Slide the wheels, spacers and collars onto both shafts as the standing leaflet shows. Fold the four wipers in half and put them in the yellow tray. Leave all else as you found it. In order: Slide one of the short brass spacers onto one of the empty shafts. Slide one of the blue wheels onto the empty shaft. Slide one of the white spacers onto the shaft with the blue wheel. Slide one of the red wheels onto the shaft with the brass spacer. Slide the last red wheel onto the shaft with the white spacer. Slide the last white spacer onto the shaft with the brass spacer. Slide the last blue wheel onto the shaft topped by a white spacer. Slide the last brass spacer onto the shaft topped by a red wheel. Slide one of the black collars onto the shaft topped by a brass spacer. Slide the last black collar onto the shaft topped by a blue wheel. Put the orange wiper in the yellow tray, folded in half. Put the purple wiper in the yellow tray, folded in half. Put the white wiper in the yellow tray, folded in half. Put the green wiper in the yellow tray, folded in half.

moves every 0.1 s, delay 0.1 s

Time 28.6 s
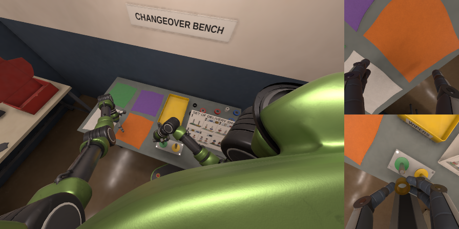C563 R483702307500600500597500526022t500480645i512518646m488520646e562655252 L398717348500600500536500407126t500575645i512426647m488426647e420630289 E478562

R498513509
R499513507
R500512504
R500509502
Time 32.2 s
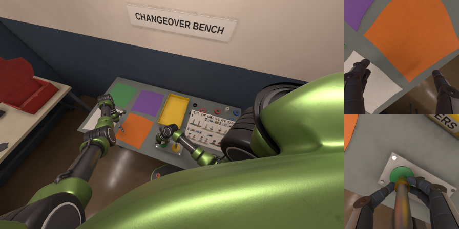C563 R482732311500600500597500526022t500480645i512518646m488520646e558656254 L398717348500600500536500407126t500575645i512426647m488426647e420630289 E478562

hold
R500500498t500508497i500495498m500491497
Rt500503499i500498499m500497499
Rt500499500i500501500m500501500
Rt500498500i500502500m500502500
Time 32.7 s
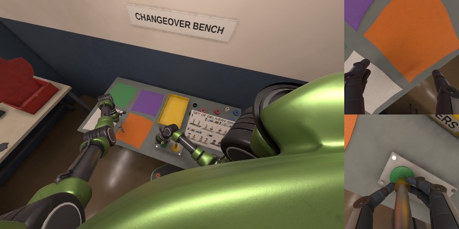C563 R482733310500600500597500526023t500479645i512518646m488520646e558656254 L398717348500600500536500407126t500575645i512426647m488426647e420630289 E478562

R501499499t500497500i500503500m500503500
Rt500496500i500504500m500504500
Rt500488500i500514500m500512500
hold
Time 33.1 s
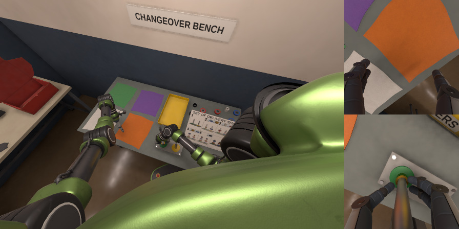C563 R482732310500600500597500526031t500475645i512522646m488524646e558656254 L398717348500600500536500407126t500575645i512426647m488426647e420630289 E478562

hold
hold
Rt500496500i500504500m500504500
R500494499t500496500i500504500m500504500
